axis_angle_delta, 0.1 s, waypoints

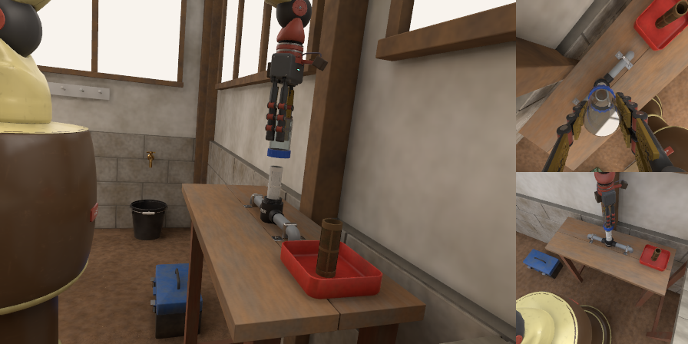R 620 -2 227, 0 -1 -100, -65 -76 1, 50. Camera 364 -792 270, 25 95 -17, 97 -24 10

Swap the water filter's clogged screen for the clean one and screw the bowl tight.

position: -0.2 0.1 -6.5; rotation: 0.28 -0.03 0.96 0.6; gripper: 3.3
